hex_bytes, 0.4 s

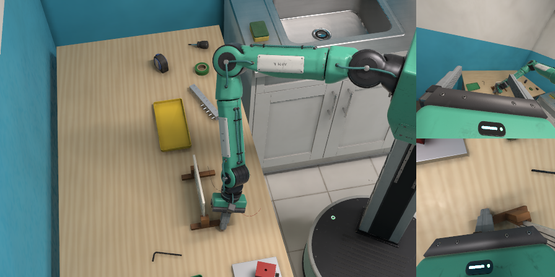R 25 1635 885, -18 91 -38, -97 -23 -7, 0. L 488 1031 509, -97 7 24, 23 -7 97, 110. Camera 1655, -1 79 61, 100 2 0

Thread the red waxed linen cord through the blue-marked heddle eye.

86D800824800800800FFF800800800800800800000
